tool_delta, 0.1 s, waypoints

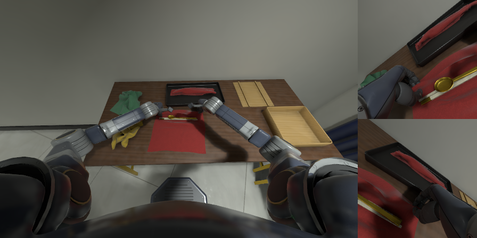R 138 648 474, -5 100 1, 0 -1 100, 0, tips 15 43 122, 21 56 124, 4 57 124, -12 53 121, -28 56 110. L -119 660 460, 6 100 2, 0 2 -100, 6, tips 16 -40 122, 21 -59 124, 4 -62 124, -12 -59 122, -28 -62 110. Base. Head 0 57. Camera 674, 0 84 54, 100 0 0

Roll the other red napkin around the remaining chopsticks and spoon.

R500500500t500503499i500497499m500500500r500501500l500501500 L500502504499500500494t500497500i500504500m500503501r500503500l500503500 B500499500 E503497
